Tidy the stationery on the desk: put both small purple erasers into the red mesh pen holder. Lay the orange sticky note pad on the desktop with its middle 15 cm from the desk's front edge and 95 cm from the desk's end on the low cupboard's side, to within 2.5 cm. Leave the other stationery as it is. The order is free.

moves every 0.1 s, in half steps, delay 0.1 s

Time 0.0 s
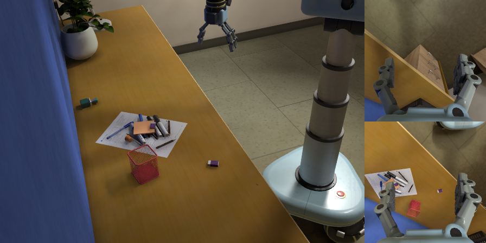C537 R520652561501600499589499455104e508546622 L626660426500600500589500455104e660629493

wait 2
R496498498498500500500
R488496493496498502500
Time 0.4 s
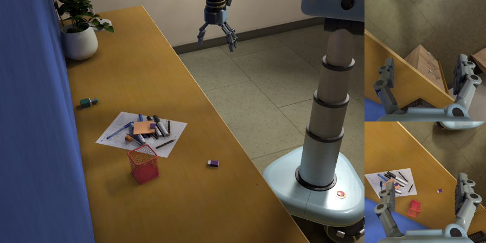C537 R519652560501600499589499455104e507547623 L626660426500600500589500455104e660629493

R481496491494498504500 L500498502
R473494488492498505500
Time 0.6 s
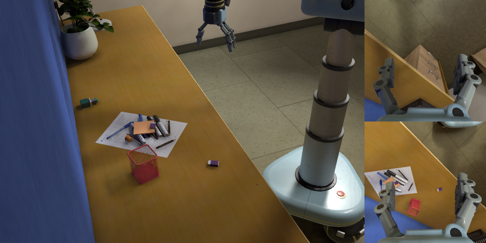C537 R517652559500600497590499456104e507548625 L626660426500600500589500455104e659629493

R465494484488496505500
R457494481485496507500
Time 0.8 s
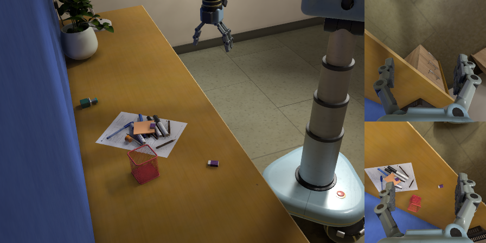C537 R515651558498600494590499456104e507550626 L626660426500600500589500455104e659629493

R451492481485496509500
R445492478483496509500
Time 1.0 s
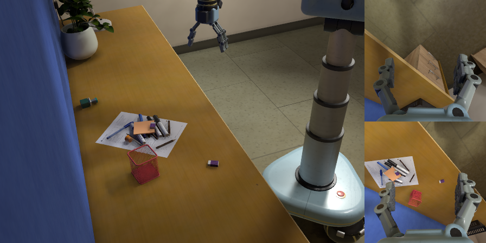C537 R510651556496599488591499458104e506555631 L626660426500600500589500455104e659629493

R441494478483496511500
R439498480483498513500
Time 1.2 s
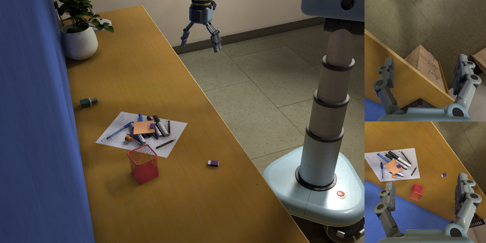C537 R502650553492598480592499460104e504567639 L626660426500600500589500455104e659629493

R437500480483500513500
R439504478483500513500e504608528
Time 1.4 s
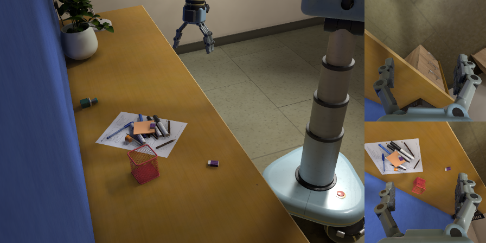C537 R497650551489596475592500460104e504572641 L626660426500600500589500455104e659629493

R441510478485500513500e509614517
R445516476487502511500
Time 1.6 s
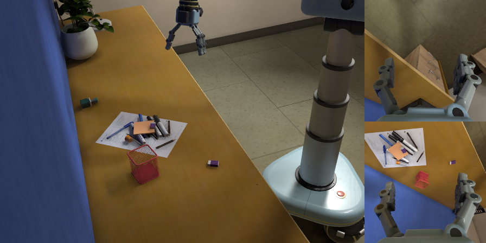C537 R489651548484594468592502460104e505589645 L626660426500600500589500455104e659629493

R452522475487502509500
R460528469489502509500
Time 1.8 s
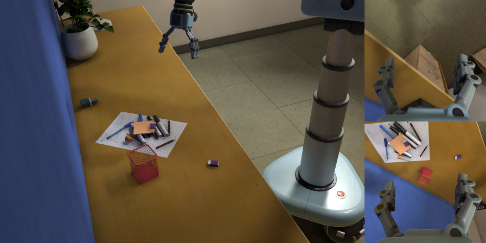C537 R483653545482592464592503460104e507603644 L626660426500600500589500455104e659630493

R470534466491502507500
R483538459
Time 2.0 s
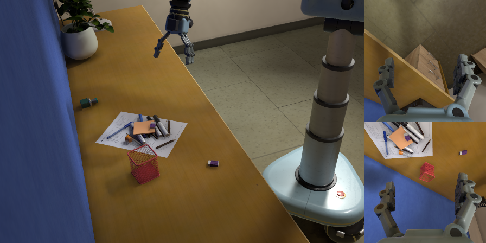C537 R480657541480590461591503459104e510616640 L626660426500600500589500455104e659630493

R493540453496500502500
R506542444498498500500
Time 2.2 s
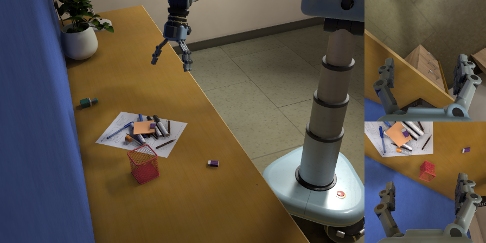C537 R479660538480590460591503460104e512622637 L626660426500600500589500455104e659630493

R520540439500496498500
R533536434500496496500
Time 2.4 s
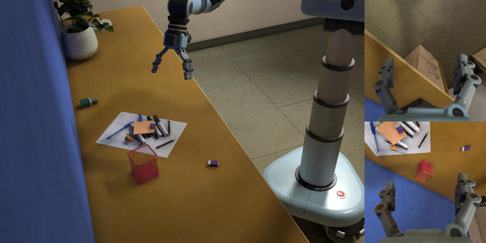C537 R480665531481590460592502461104e516633629 L626660426500600500589500455104e659630493

R541532431500494496500
R547526427502490494500
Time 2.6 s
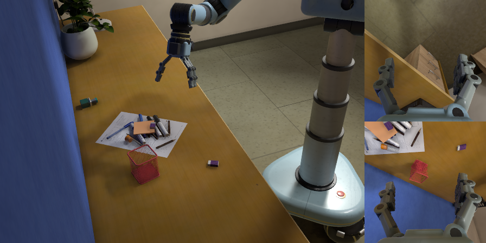C537 R485669522484590459593500464104e524645614 L626660426500600500589500455104e659630493

R553520427504488494500
R559514430502488494500
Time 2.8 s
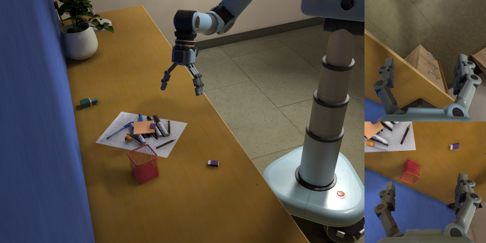C537 R490672514488591460595498468104e530649603 L626660426500600500589500455104e659630493

R560508436502488494500
R556502442502488496500
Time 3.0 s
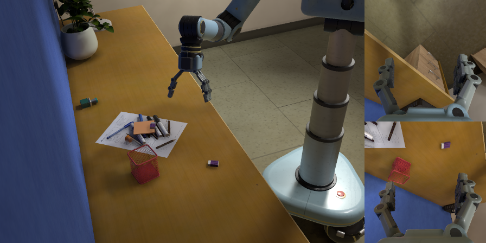C537 R497673507492592461596496473104e535651595 L626660426500600500589500455104e659630493

R554498447502490496500
R549496455502490496500
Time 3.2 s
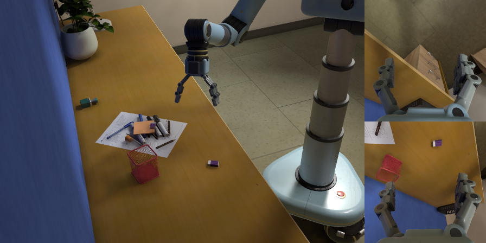C537 R501673502495592461597496476104e537652591 L626660426500600500589500455104e659630493

R540496465502492496500
R530496474502494498500
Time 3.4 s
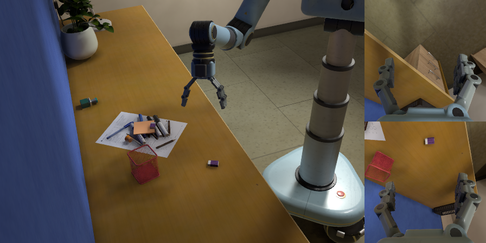C537 R506673497497592462598494479104e541653585 L626660426500600500589500455104e659629493

R519496483500496498500
R511498493500498498500
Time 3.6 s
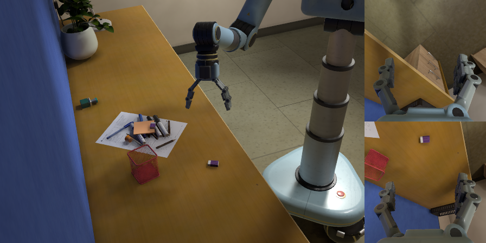C537 R509672494499593463598494481104e544652580 L626660426500600500589500455104e659629493

R504498498
hold
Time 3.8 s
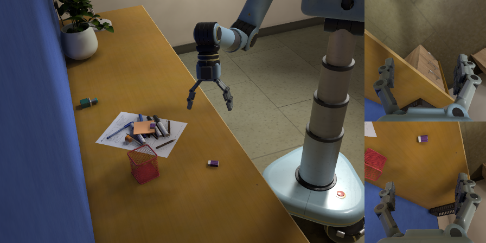C537 R510672494499593463598493482104e545652580 L626660426500600500589500455104e659629493

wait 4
R502498502
hold
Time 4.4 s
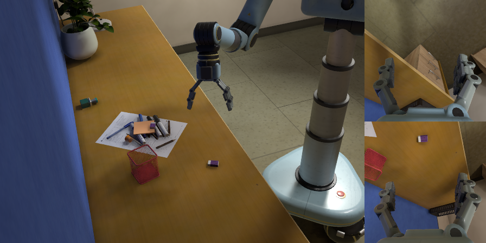C537 R510672494499593463598493482104e545652580 L626660426500600500589500455104e659629493

hold
hold
R500504500 L500504500
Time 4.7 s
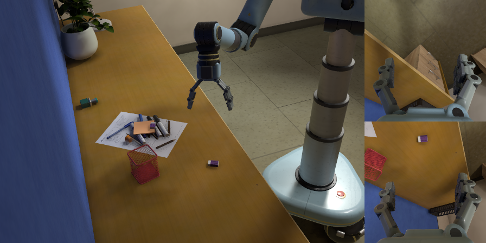C537 R510672494499593463598493482104e545652580 L626660426500600500589500455104e659629493

R500514500e500514500 L500514500e500516500
R500528502e500530500 L502528500e500532500
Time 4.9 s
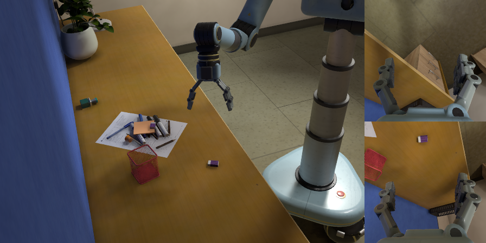C537 R510673494499593463598493482104e545653580 L626661426500600500589500455104e659631493

R500540502e500542500 L500542500e500542500
R500548500e502544502 L500550500e500546500
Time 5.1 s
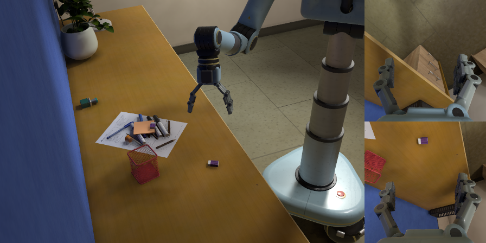C537 R510678494499593463598493482104e545658580 L626666425500600500589500455104e660635493

R502550500e502544502 L500554500e500546500
R502544500e500542500 L500550500e500544500
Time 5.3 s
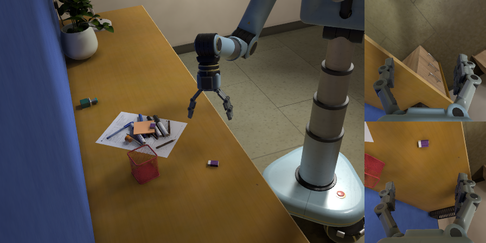C537 R510682494499593463598493482104e545660580 L626671425500600500589500455104e660638493

R500538500e498540500 L500544502502500500500e500542498
R500538500e498542500 L502544502e498542498
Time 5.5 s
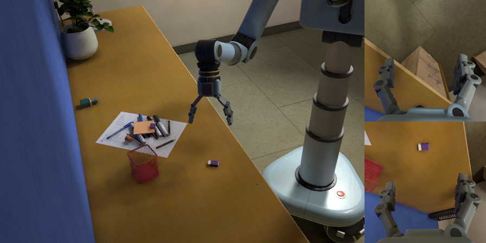C537 R510688494499593463598493482104e545667580 L626677426500600501589500455104e660645493

R500540502e498542500 L502548500502500498500e500544498
R500540502e498544500 L502550502e498546500
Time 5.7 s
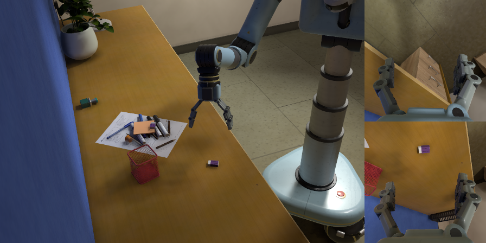C537 R510692494499593463598493482104e545670580 L626681426500600501589500455104e660647493

R500540500e498542498 L500550502e498548500
R500538500e498542498 L500548502e500546500
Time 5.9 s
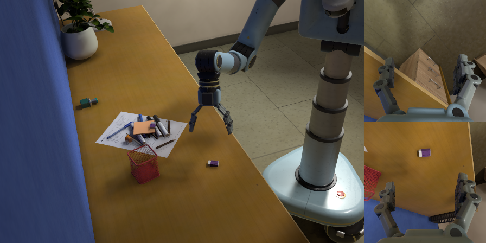C537 R510696494499593463598493482104e545674581 L626687426501600502589500455104e659652493

R502538500e498542498 L500548502502500500500e498544498
R500538500e498542500 L502550502502500498500e498544498
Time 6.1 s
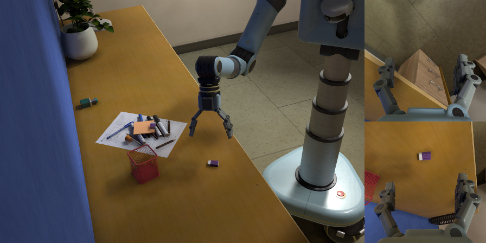C537 R510702494499593463598493482104e544681580 L626694426501600502589500455104e659660493

R500538500e498542500 L502550502502500498500e498544498
R500538502e498542500 L500550502e500546498
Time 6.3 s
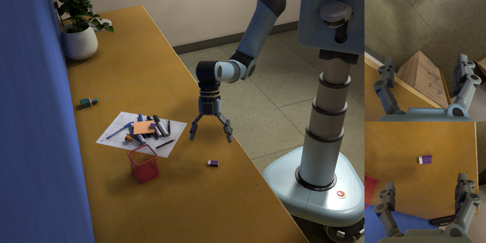C537 R510706494499593463598493482104e544686580 L626699426502600503589500455104e659665493

R500536502e496542500 L502548502502500500500e500546498
R500528500e494540496 L502540502e498544496
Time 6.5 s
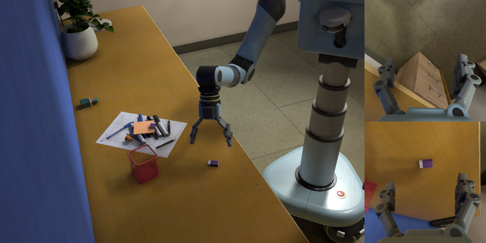C537 R510710494499593463598493482104e544691580 L626705426502600504589500455104e659670493

R500516500e494530496 L500524500e498532496
hold
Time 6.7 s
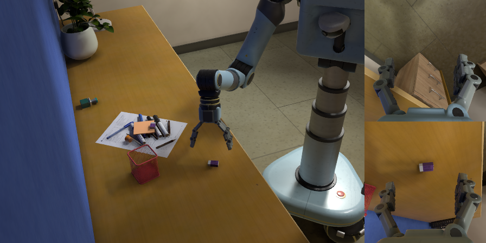C537 R510712494499593463598493482104e543694580 L627708426502600504589500455104e659674492

L500500502500500500500
hold
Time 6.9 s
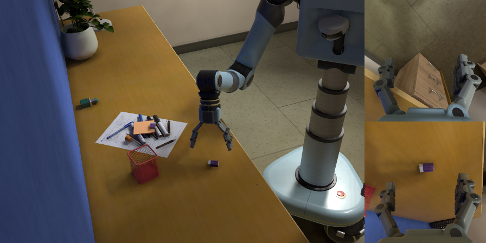C537 R510712494499593462598493482104e543694580 L626708426502600504589500455104e659674492

hold
hold
